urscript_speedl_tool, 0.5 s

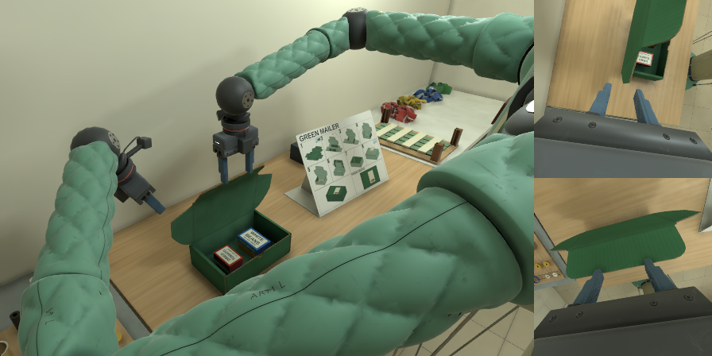R -69 472 783, 0 100 0, 72 0 69, 72. L -263 502 684, 32 88 35, 69 3 -72, 40. Base. Camera 770, 1 53 85, 100 -2 0

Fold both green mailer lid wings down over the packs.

speedl(in_tool([-0.017, 0.000, 0.089, 0.00, -0.01, 0.00]), a=5) # right
rq_move(88) # right
speedl(in_tool([-0.002, -0.003, 0.002, 0.00, 0.00, 0.00]), a=5) # left
rq_move(161) # left
set_base([0.000, 0.000, 0.000])
